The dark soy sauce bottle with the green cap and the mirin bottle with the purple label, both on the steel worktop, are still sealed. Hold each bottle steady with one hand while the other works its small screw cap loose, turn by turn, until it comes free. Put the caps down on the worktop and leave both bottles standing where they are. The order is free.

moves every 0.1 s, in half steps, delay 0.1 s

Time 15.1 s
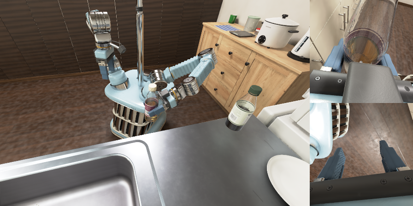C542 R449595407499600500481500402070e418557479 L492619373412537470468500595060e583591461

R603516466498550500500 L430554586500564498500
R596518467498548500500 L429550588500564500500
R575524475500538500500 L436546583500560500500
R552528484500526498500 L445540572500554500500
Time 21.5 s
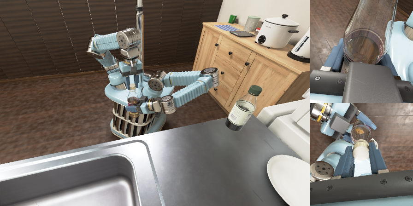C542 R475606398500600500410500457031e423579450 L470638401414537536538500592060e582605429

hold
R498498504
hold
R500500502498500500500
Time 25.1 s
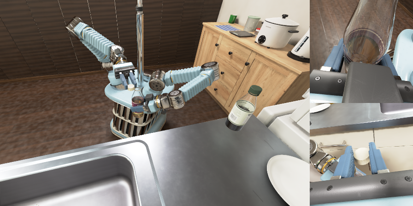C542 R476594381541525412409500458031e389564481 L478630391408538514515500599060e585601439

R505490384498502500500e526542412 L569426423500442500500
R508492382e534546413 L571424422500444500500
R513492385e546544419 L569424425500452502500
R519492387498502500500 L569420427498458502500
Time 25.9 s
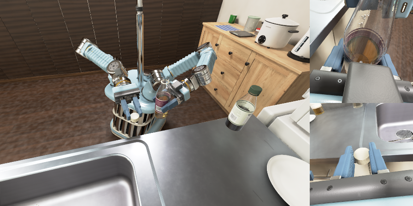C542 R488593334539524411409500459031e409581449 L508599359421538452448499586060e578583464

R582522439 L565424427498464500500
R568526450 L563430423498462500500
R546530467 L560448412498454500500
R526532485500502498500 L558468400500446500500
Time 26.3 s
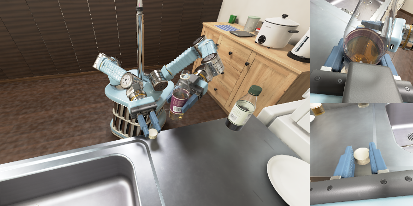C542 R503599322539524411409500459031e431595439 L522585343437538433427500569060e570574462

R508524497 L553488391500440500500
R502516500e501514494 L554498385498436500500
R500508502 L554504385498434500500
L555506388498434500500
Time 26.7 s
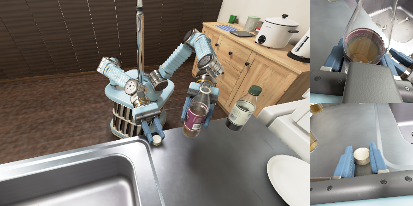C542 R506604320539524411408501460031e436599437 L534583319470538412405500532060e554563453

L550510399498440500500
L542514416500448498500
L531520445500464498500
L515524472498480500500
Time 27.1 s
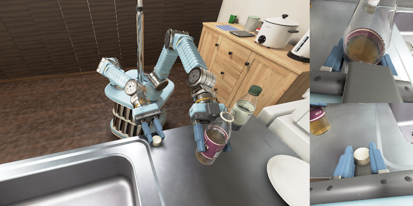C542 R506604320539524411408501460031e435600437 L543586299507538408400500493060e527557434

L509520493498492500500
L502514502
hold
L498498504
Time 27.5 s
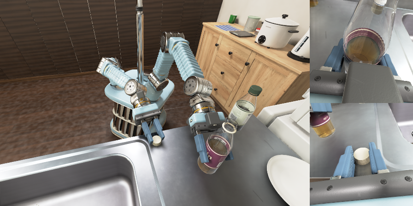C542 R506604320539524411408501460031e435600437 L545591297512537408401500487060e521559429

hold
hold
L500494504
hold
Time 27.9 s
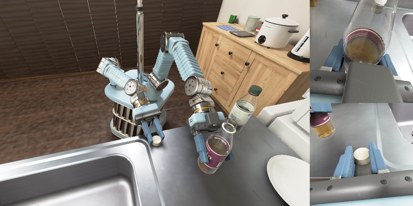C542 R506604320539524411408501460031e436600437 L545591297512537408401501487060e521559429

hold
hold
R500498504500500500514 L498496504500500500518
hold
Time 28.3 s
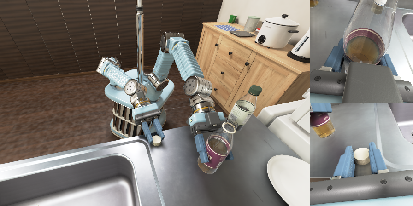C542 R506604320539524411408501460031e435600437 L545591297512538408401500487061e522559429

hold
hold
hold
L500494502
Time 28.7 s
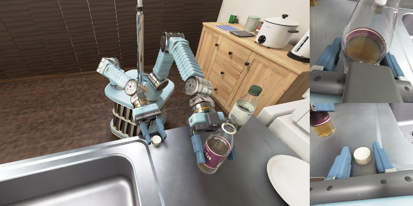C542 R506604320539524411408501460045e435600437 L545591297512538408401500487078e521559429

hold
hold
hold
hold
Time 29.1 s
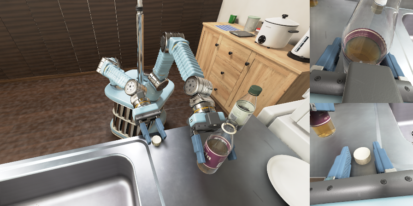C542 R506604320539524411408501460045e435600437 L545591297512538408401500488078e521559429

hold
L499496506
hold
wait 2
R495488511 L496490516
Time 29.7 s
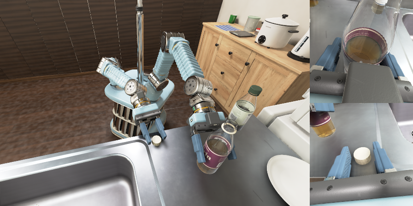C542 R506604320539524411408501460045e435600437 L545591297512538408401500487078e522559429

R492480519 L494484532
R489472525 L492478547
R491474527 L492476553
R491474527 L491474557
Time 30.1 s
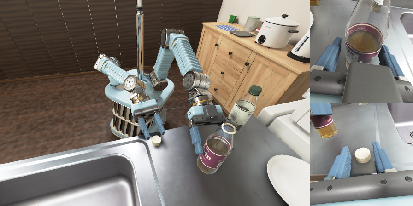C542 R504601324539524411408501460045e432596438 L544589303512538408401500488078e522556435

R492480519 L491474557
R492484513 L494476554
R495492509 L498482538500498500500
R493494509504500498500 L501490524
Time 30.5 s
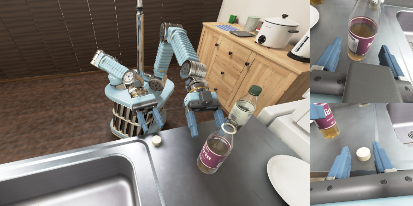C542 R502597327539524411408501460045e429591440 L542584314511537408401500488078e521553446

R478496520517504492500 L505504523504502500500
R458496535532508486525 L512516536506504501500
R433494553549514479500 L521532559510506501500
R422496567561518475500 L527546576514510500500e503494545
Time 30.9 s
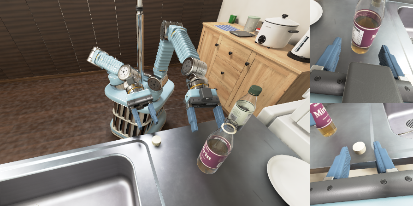C542 R496597332537535414407513465055e424588442 L544587320510540409401500489078e521552450

R429494576564522473500 L531542582514512500500e466492534
R441494578559526475500 L531528582510512499500e433492520
R453492577555530476500 L529518580508512501500e417496502
R462492586555538476500 L529506582506512501500e400502480
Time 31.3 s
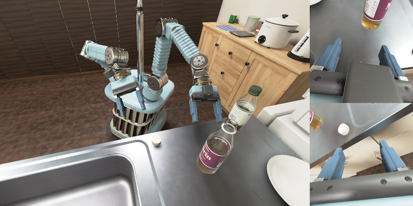C542 R482597347533563430409540493070e414582447 L550595336503548412400500497078e516551458

R473490597557544476500 L530496586504514500500e385514446
R482488607557550476500 L537482583500514500500e394528407
R483488615557558478500 L552472574496514500500e430542373
R486490621558564483500 L565460564492512499500e485544365
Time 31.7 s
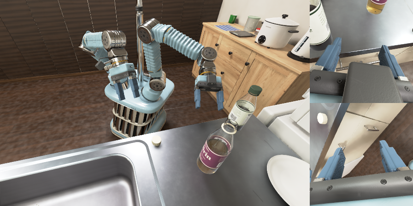C542 R476595367526582449422549540070e413576453 L557593354494549413400500506078e494553449

R491496628558572487500 L582450554490512501500e547526403
R498504635556582488500 L595442545488510503500e590504452
R510516636549588494500 L592444539488508503500e598492491
R515524631545590497500 L575454531490506503500
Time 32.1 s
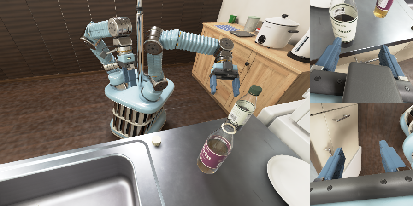C542 R475595393514596474463529588070e414569461 L575583364487542410401500514078e501558430

R520530625540590503500e515480526 L550468522492504501500
R519528613536584506500 L527480513
R516522584525564507500 L509490507498500500500
R510512555515542506500
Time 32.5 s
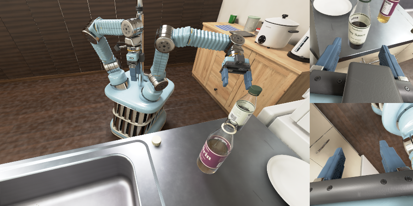C542 R479602418503600495521504598070e416564468 L584578368485538409401500517078e513557432

R505506529508520503500
R501500510
hold
hold
L500496502
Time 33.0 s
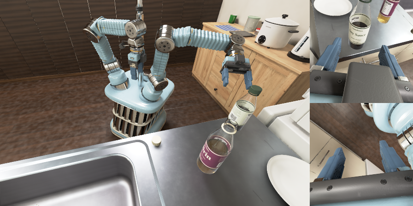C542 R480603422500600500534500594070e417562470 L584578368485538409401500517078e514557432

hold
L500496500
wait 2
L500498500
L499504490e501504488
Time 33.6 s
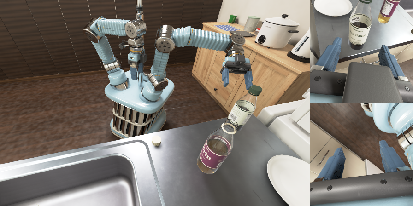C542 R480603422501600500534500594070e417562470 L584578368485538409401500517078e514557432

L497510473e501510478
L494520449e503510478
L492528429
L490534416
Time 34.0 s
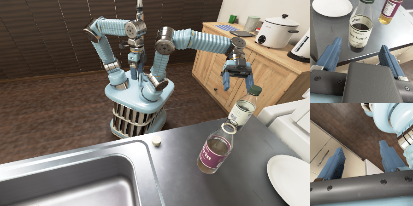C542 R480603422501600500534500594070e417562470 L584581362484538409401500517078e514558429

L488534416498500500500
L485528422
L489522438e518502500
L491514459
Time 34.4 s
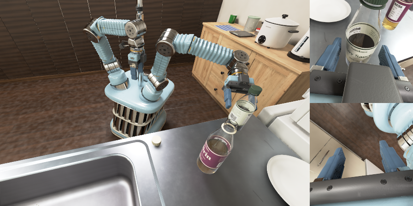C542 R480603422501600500534500594070e417562470 L582588344484537409402500518078e517559427

L495506477
hold
L500496500
hold
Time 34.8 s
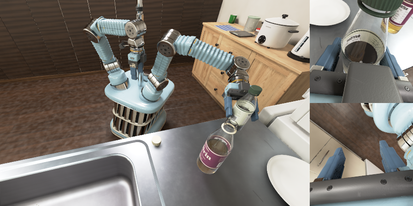C542 R480603422501600500534500594070e417562470 L580591337484537409401500517078e519559427

L498496502500500500492
hold
L500496504500500500492
L500496504
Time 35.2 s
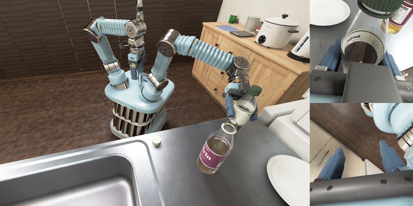C542 R480603422501600500534500594070e417562470 L580591337484537409401500517070e519559427

L500496504500500500492
hold
hold
hold
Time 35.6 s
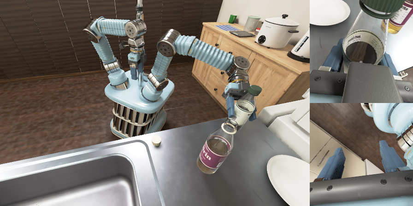C542 R480603422501600500534500594070e417562470 L580591337484537409401500517062e519559427

L498486504500500500492
L495476507500502500500
L483468524500510500500
L471468545498518500500
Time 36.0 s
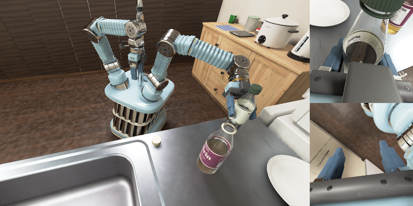C542 R480603422500600500534500594070e417562470 L580589338484538409402500518062e518559427

L450478571498530500500
R500496502500504500500 L433492591500540500500
R502498500500514500500 L428502602500546500500
R504498496500530500500 L428512602500550500500
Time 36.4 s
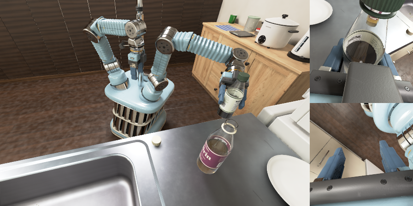C542 R480603422500600500535500594070e417562470 L570586351467537413407500536061e516557431

R509498491500560500500 L429532594500556500500
R514498485500588500500 L432556583500560500500
R518498480500608500500 L438578569500566500500
R521498478500618500500 L440592564500570500500
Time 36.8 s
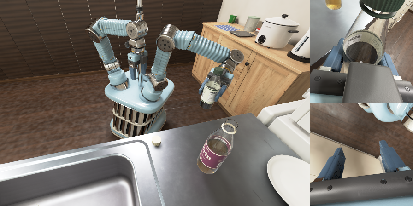C542 R482603420500600500569500572070e421562470 L556593370437537432426500568061e518556435

R521498478500622500500 L445600560500572500500
R519498478498624500500 L447600560500572500500
R519498478500622500500 L449596560500570498500
R520498480500624500500 L447594560498568498500e630550541
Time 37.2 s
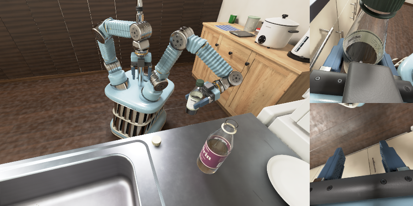C542 R486603415500600500600500493070e430563470 L544614382412536471468500595061e538558443

R521498478500624500500e538514486 L437580555498564498500e593548515
R519498478498622500500 L424560552498558498500e553536492
R517500478500622500500 L408536548500548498500e512514483
R518498480500622500500 L398520547500544498500e492500479
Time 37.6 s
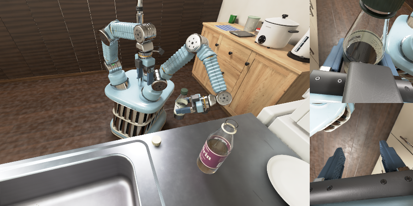C542 R491604410500600500557500418070e438565467 L531632393408537513515500599061e558567448

R518502480500618500500 L390512546500542498500e487498476
R518506482498608500500 L390510546498540500500e495504473
R514516487498582500500 L394508542498538500500e504514468
R509522491500554500500 L403506539500536500500e512522463
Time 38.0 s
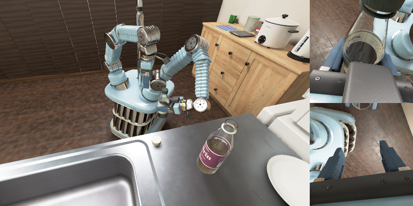C542 R495605406500600500477500403070e447570465 L508637402417538541544500590061e557567443

R502522496500526500500 L424504529500526500500e510522465
R500514500 L450502518500516500500e507518473
R500504504 L475498509500508500500
hold
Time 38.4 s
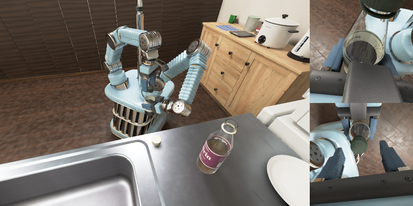C542 R496609404500600500453500412070e447570465 L492639408427538557562500578061e559571436

L500494502
hold
R498498504
R498502504
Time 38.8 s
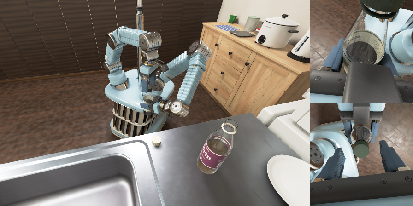C542 R496609404500600500453500412070e447570465 L491639408428538558563500578061e559571435

R498506504
R500510504
R499510506500500500460
R500506504500500500460
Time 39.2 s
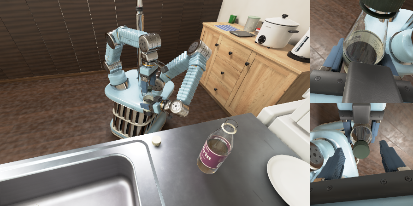C542 R496611404500600500453500412070e447569466 L491639408428538558563500578061e559571436

R498502504500500500460
R498500502500500500460
R500498504500500500467
hold
